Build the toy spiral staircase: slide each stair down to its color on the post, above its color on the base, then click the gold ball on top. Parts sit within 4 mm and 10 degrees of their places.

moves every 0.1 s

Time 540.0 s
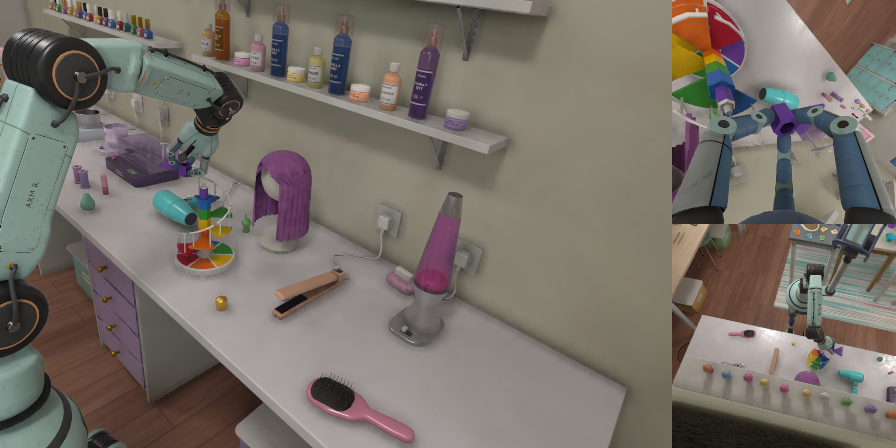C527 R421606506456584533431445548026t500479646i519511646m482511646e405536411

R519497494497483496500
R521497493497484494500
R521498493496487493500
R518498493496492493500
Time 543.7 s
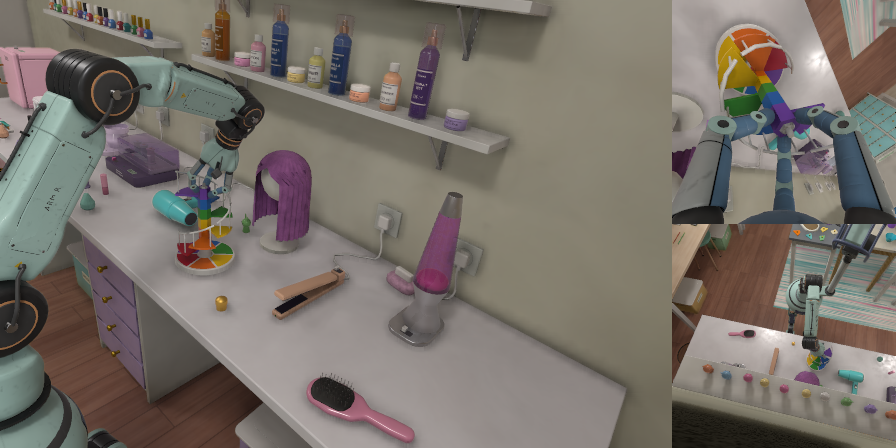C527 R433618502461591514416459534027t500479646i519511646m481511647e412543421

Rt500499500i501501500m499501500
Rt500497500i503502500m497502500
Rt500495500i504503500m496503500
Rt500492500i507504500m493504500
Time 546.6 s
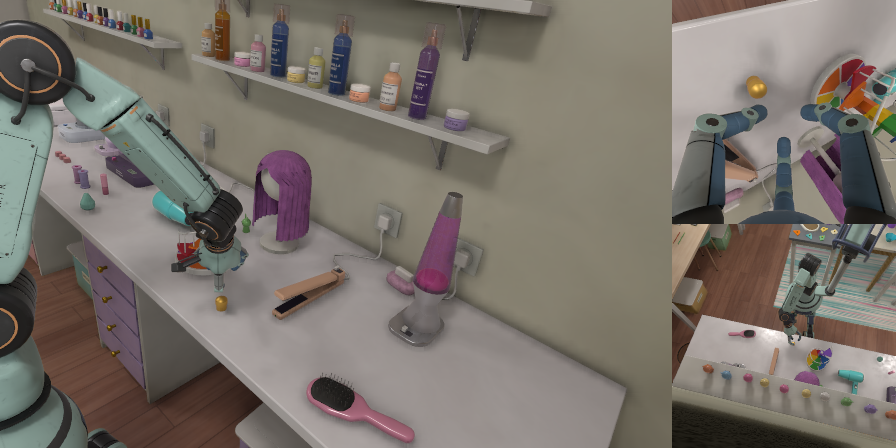C527 R455649453493586550488450586045t500470646i526515646m474515647e404531398

R502506493497504499500
hold
hold
hold
hold
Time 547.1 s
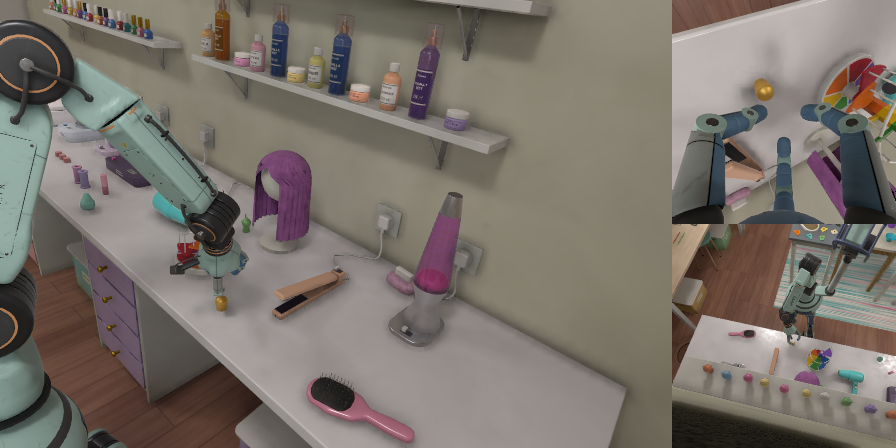C527 R455650452494587548490451587045t500470646i526515646m474515647e404531398

R500510500t500501500i498499500m503498499
R500520499500499500500t500506498i492496497m509495497
R500529499t500502500i497499499m503498499
R500533499t500506498i492495497m508495497
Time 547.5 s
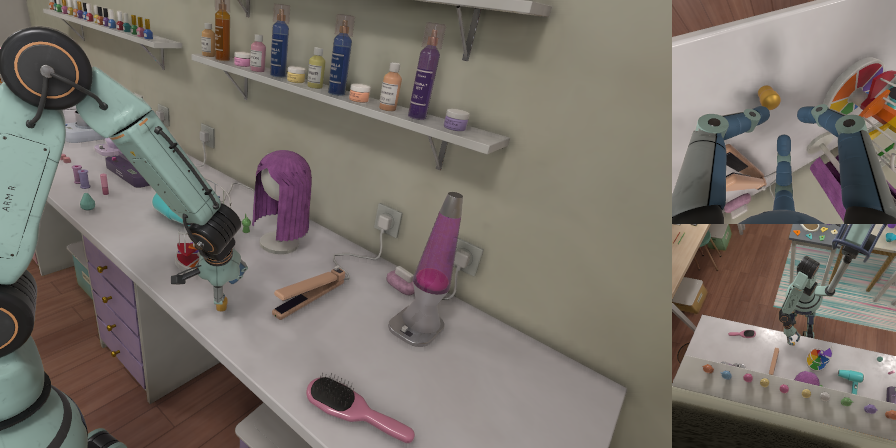C527 R455657451494587548489451587035t500473645i522513645m479512645e410534401

R500528500499500500500t500498502i503502502m496502502
R500520500t500503501i499499502m502499502
R500511500t500509501i494496502m507496502
R499505500t500512500i491495500
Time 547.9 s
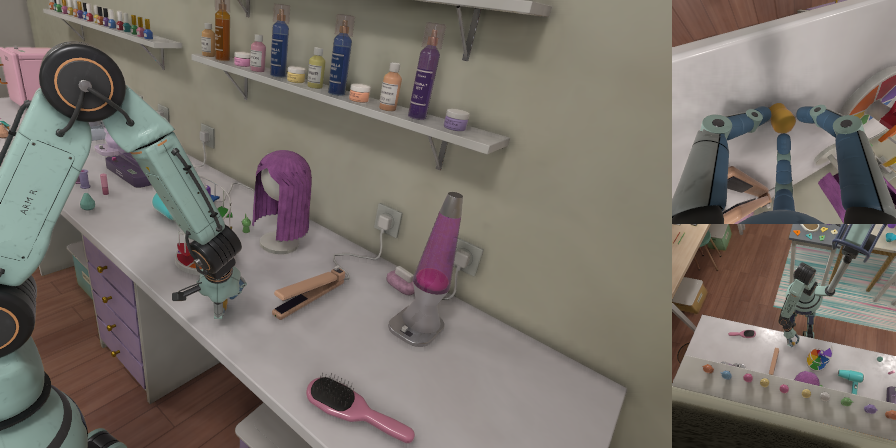C527 R455667451494588548489452587031t500476647i521512647m480511647e417537405

R500502500t500512500i490494500m510495500
R500502500t500501498i496497497m505497497
Rt500505496i490493493m510493493
Rt500509493i484489489m516489488
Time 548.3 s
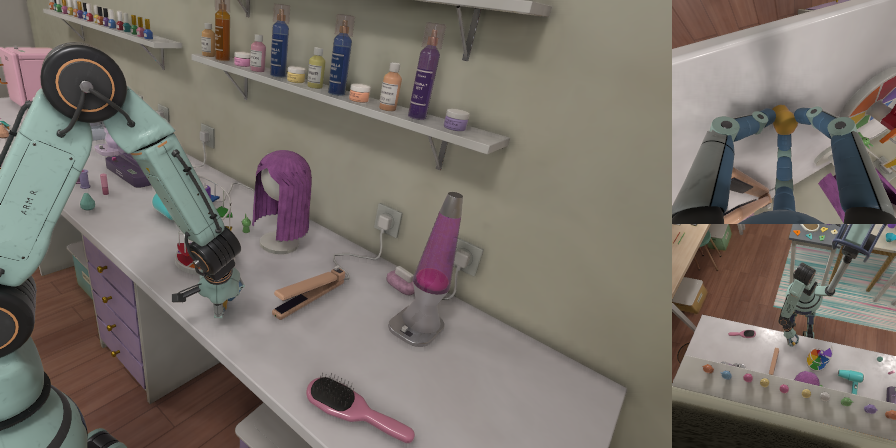C527 R455667451494588548489452587025t500480646i518511647m483510647e417537405

Rt500511494m516490490
Rm515491491
Ri485491492m515492492
hold
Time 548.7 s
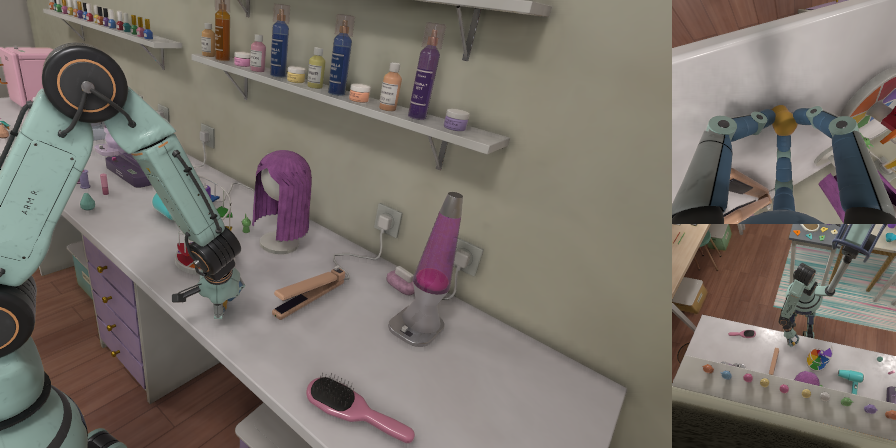C527 R455667451494588548489452587023t500481645i518510646m484509646e417538405

hold
R500491499501500500500
R499480501502500500500
R496469509504502501500
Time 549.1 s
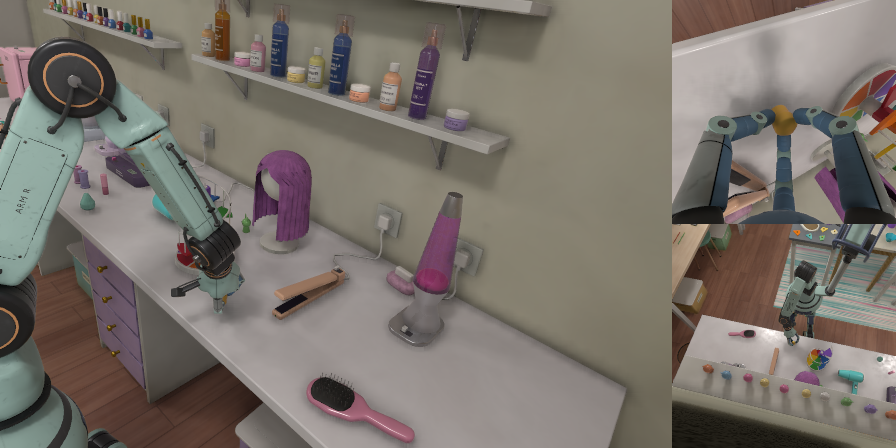C527 R454661452494587550490450586023t500480646i518510646m484509646e414536403

R493464518504505501500
R490461525504507500500
R488461530503508500500
R487460532502508501500
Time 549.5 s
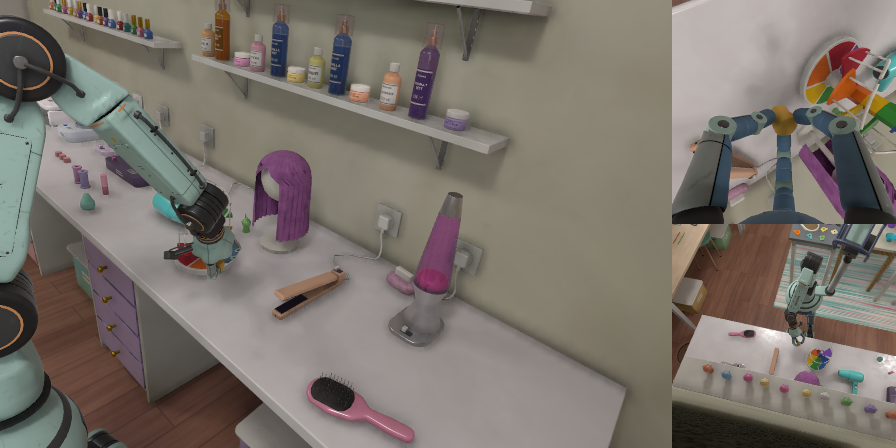C527 R450645463499584554499446584023t500480646i518510646m484509646e401530397

R487461532502508501500
R487461532502508500500
R486461532501507500500
R486462532500506501500
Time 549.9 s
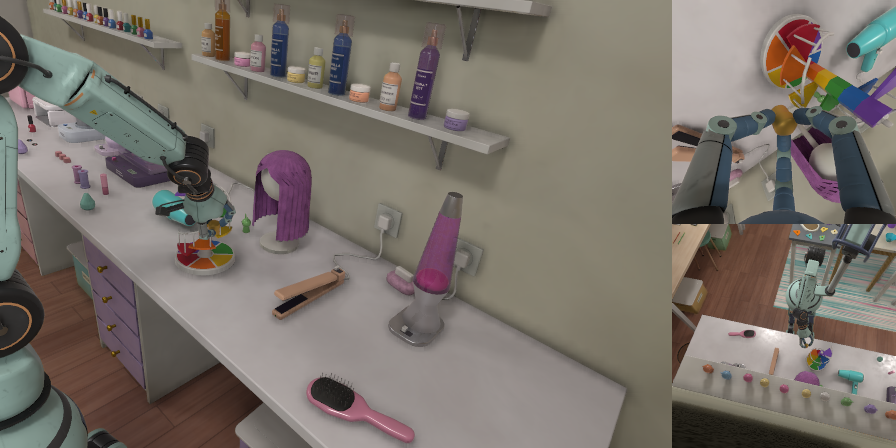C527 R444627477506583555508445583023t500480646i518510646m484509646e392528390

R486463533500506501500
R485463533499506501500
R484463533498505501500
R485468533495506502500
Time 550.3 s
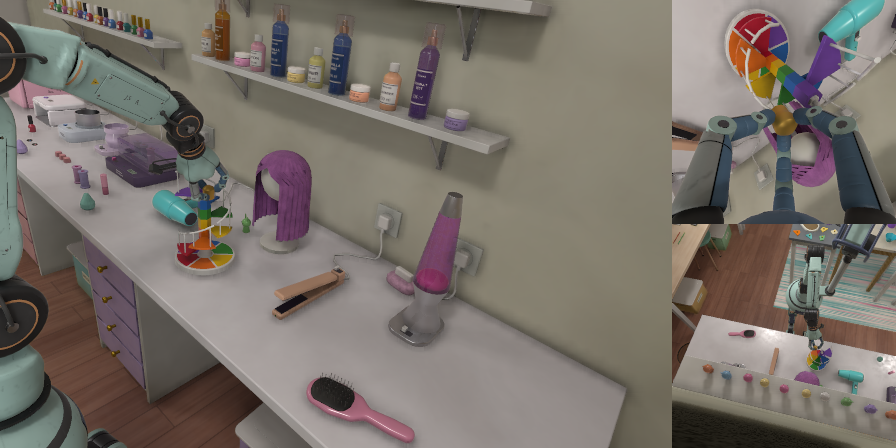C527 R437611492509585552515447583023t500480646i518510646m484509646e391528388

R486474532494506502500
R488484527494505501500
R490493519496503501500
R494499510
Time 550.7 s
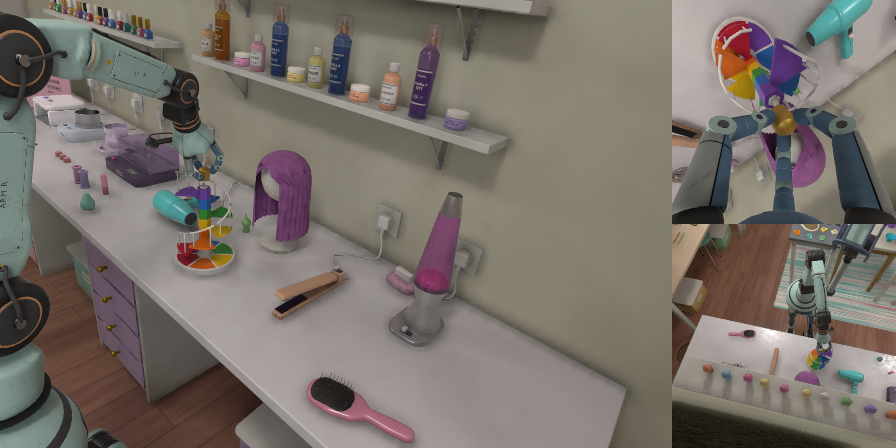C527 R433606502511589545522454586023t500480646i518510646m484509646e395529395

R498500503500500501500
hold
hold
R500501500
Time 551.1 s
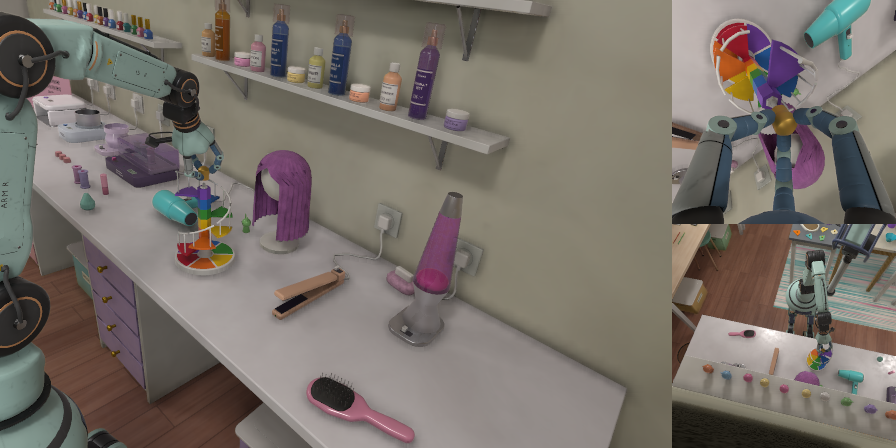C527 R432606502511589545522454586023t500480646i518510646m484509646e395529395

R500502499
R500504499501501499500
R499505499
R499505500
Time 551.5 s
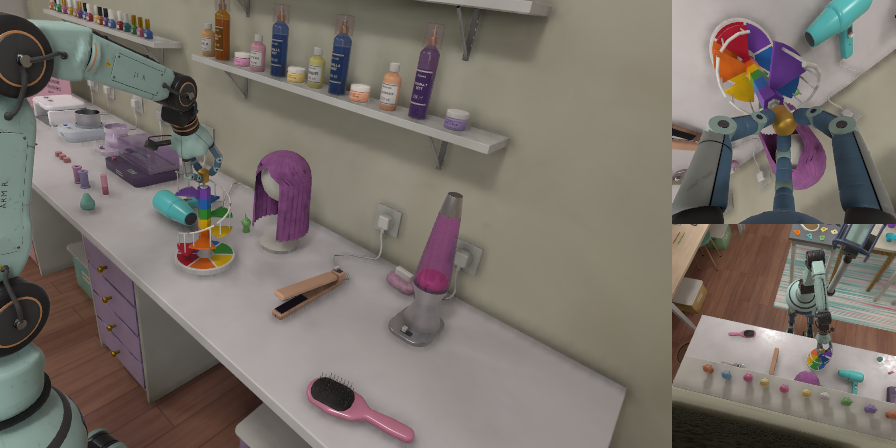C527 R432607502512588545522453585023t500480646i518510646m484509646e395529395

R500505500
R500505500
R500505499i484492491m514492492
R500504499
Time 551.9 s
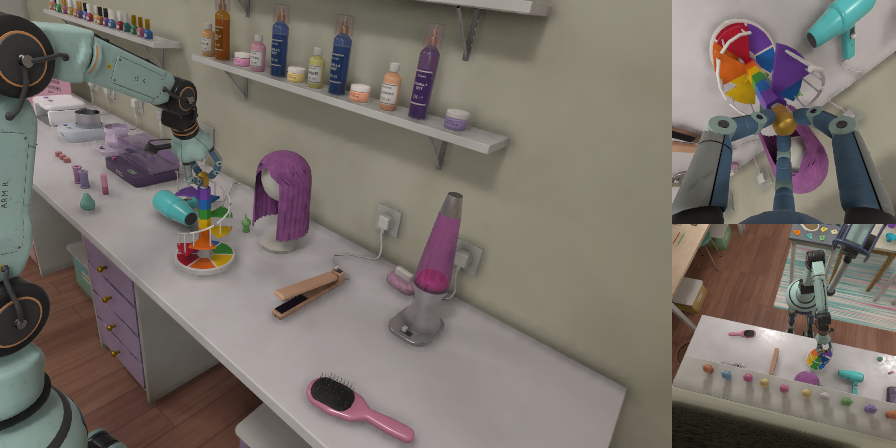C527 R432609501512588545522453585023t500480646i518510646m484509646e395529395

R500502500
R500501500
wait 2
Rt500513494i482490490m518491490
R500502500t500518491i477486486m524488485
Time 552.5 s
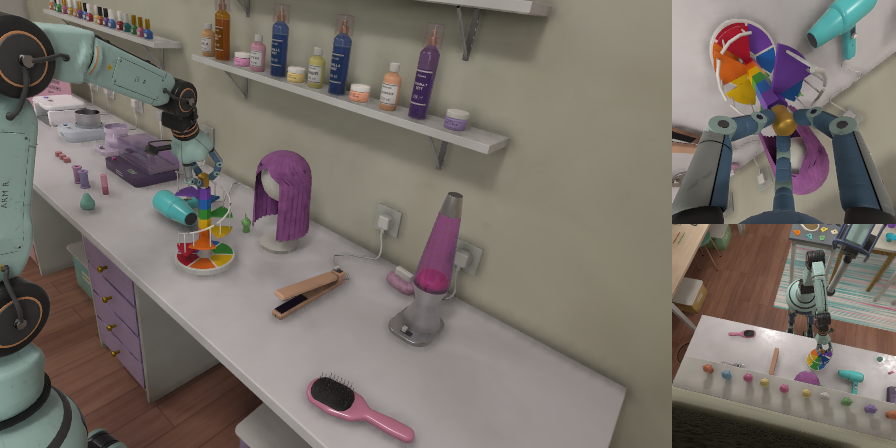C527 R432610501512588545522453586023t500480646i517510645m484509646e395529395

R500504500i476486485m525487484
R500505500
R500506500t500518491
R500508500
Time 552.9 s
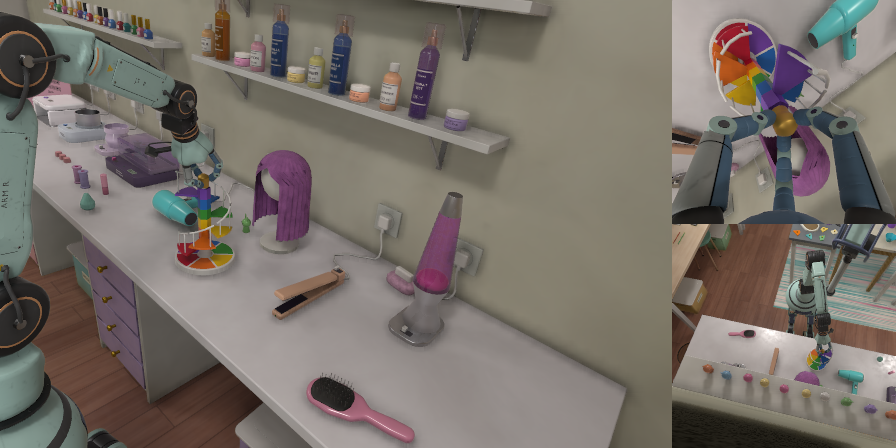C527 R432611501512588546522453585022t500481645i517511645m484509646e395529396

R500509500i475485484
R500510500
R500512500
R500514501
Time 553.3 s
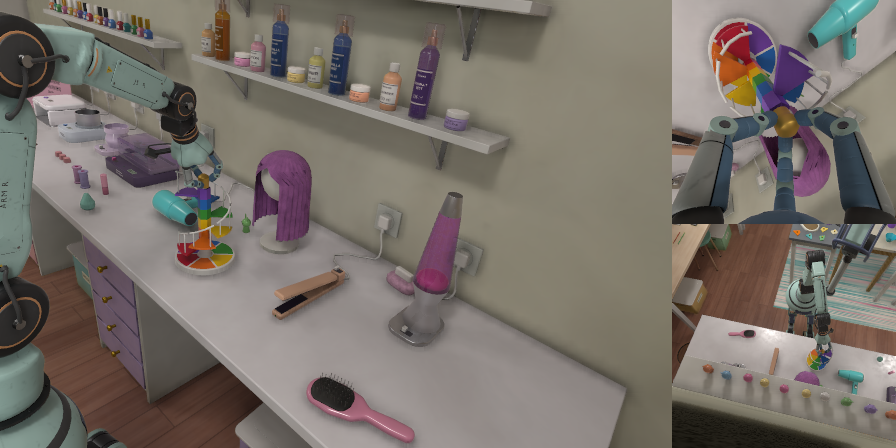C527 R432612501512588546522452585022t500484644i517513645m484511646e395529396

R501516501
R501517501
R501519502
R501521502
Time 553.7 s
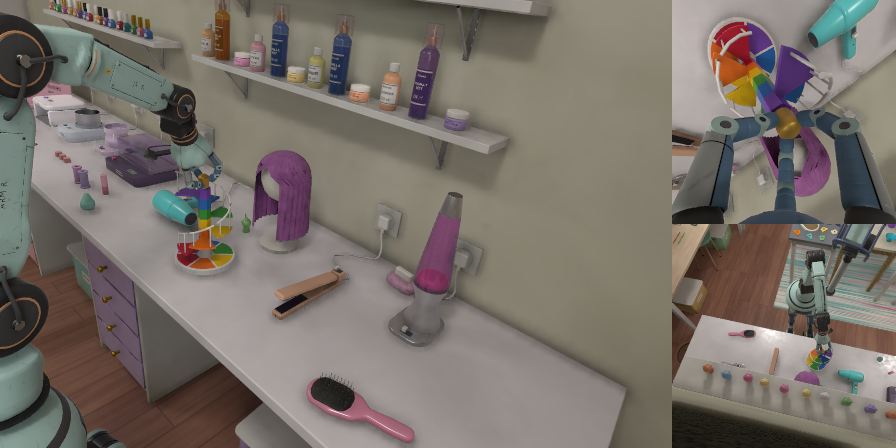C527 R432612501512587547522451584022t500485643i518514645m485513645e395529396

R501501502499500500500
R501500502498500500500
Ri475483485
hold
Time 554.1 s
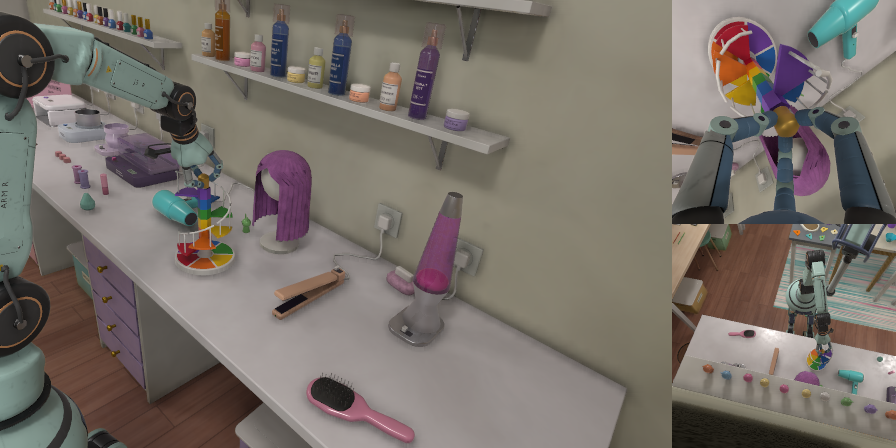C527 R432611501512588546522452585022t500484644i518512645m485511645e395529395

hold
Rt500516491i475485486
R500503501499500500500
R500500501
R500498501
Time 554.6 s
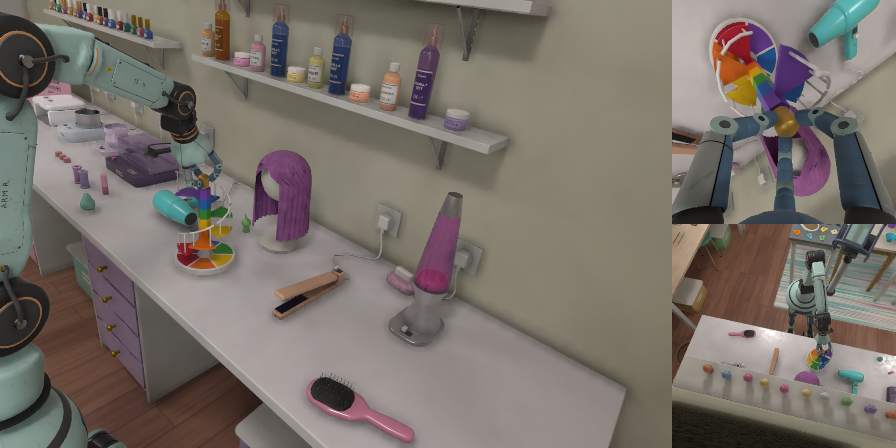C527 R432611501512588546522453585022t500483644i518512645m484511645e395529396

R500498501
Rt500518490m524487485
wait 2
Rt500512494i484491492m516491491
Rt500503499i496498499m504498499
Rt500498500i501501500m499501500
R500499500t500497500i503502500m497502500
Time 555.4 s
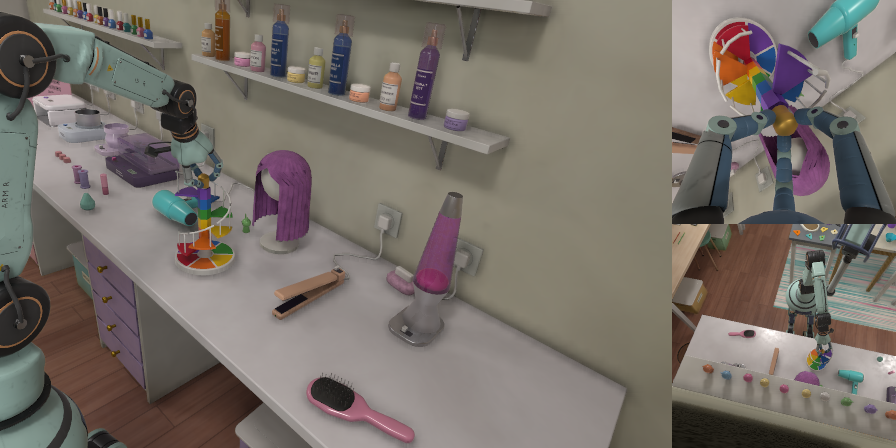C527 R432611501512588546522453585025t500480645i519512646m483510646e395529396

Rt500494500i505503500m493504500
Rt500491501i507504500m491505500
Rt500492501i506503500m493504500
Rt500495501i504501500m496502500
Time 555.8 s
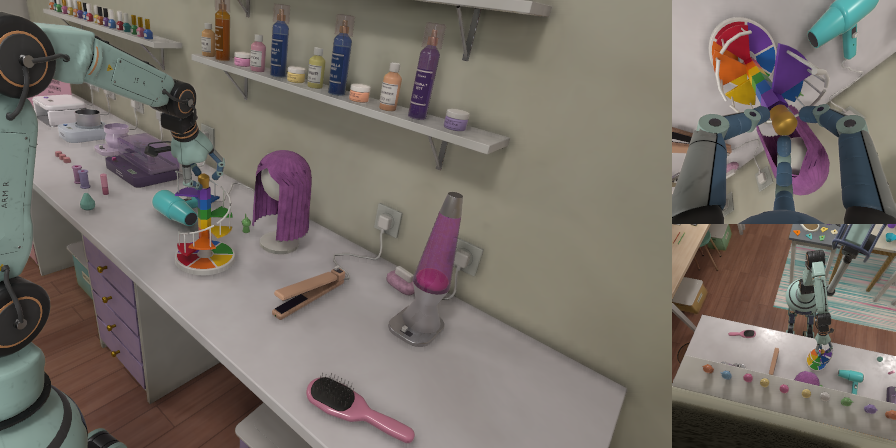C527 R432611502512588546522453585042t500472646i525515646m475515646e395529395

hold
hold
R500498499
R499492495
R498484491
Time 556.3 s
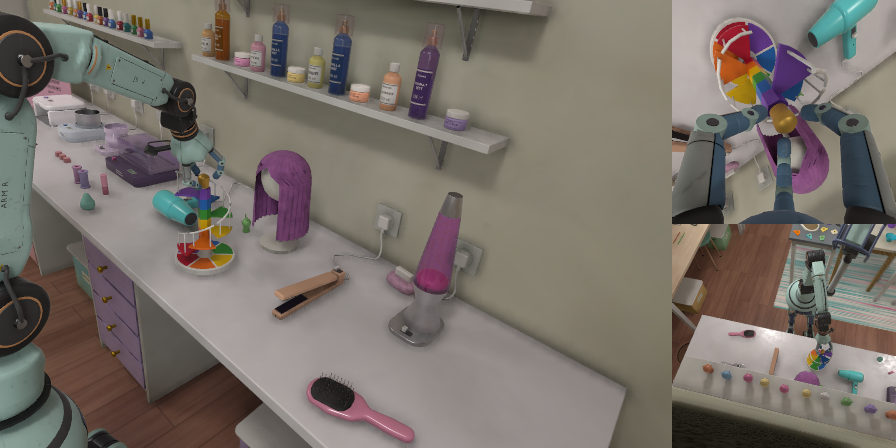C527 R432609501513588546522453585044t500470646i526515646m474515646e395529394

R496477486
R494473482
R493474477
R493479477
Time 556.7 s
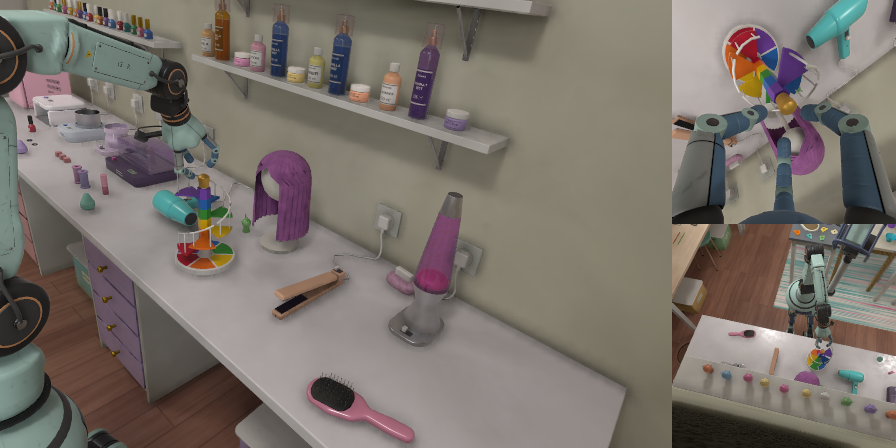C527 R430598493513588546522452585044t500470646i526515646m474515646e391527385

R494486481
R496492487
R499496494
R500499499
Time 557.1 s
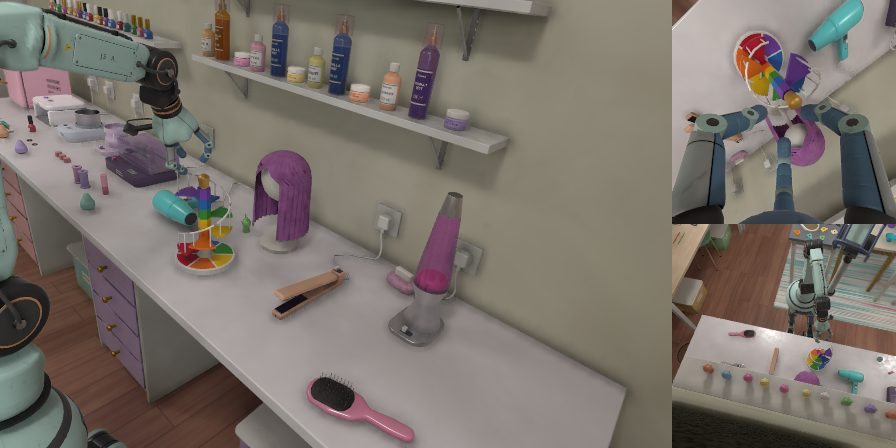C527 R428594487513588546522453585044t500470646i526515646m474515646e388527378

hold
hold
hold
hold
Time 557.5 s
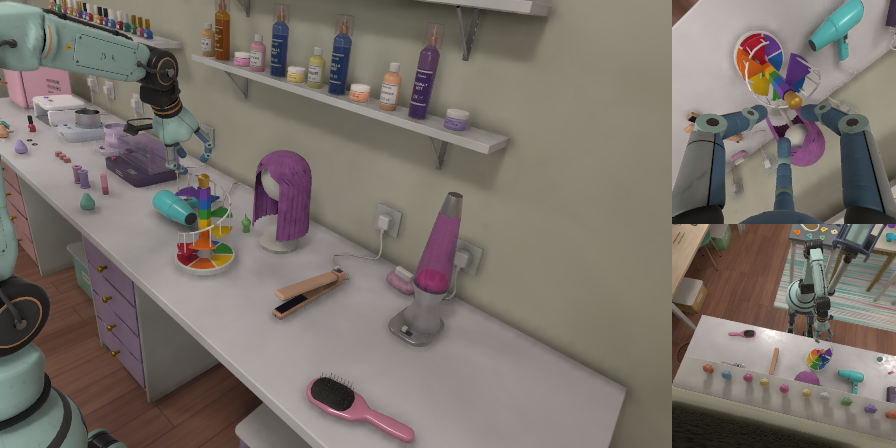C527 R428594487513588546522453585044t500470646i526515646m474515646e388527379

hold
hold
hold
hold
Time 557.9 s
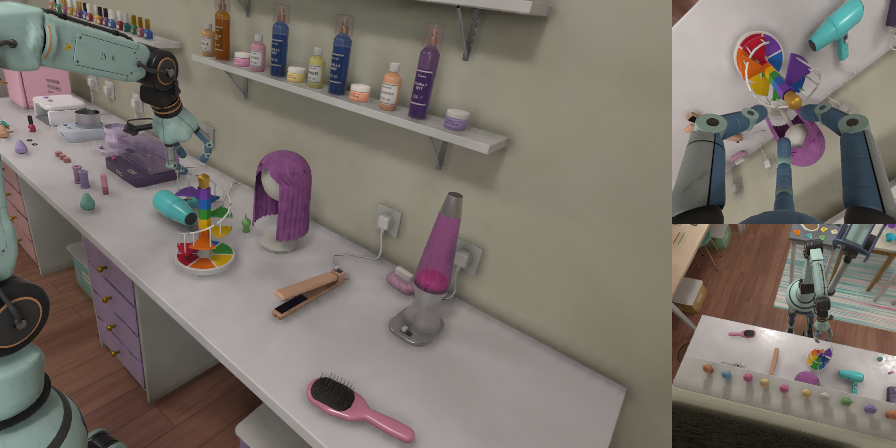C527 R428594487513588546522453585044t500470646i526515646m474515646e388527379

done
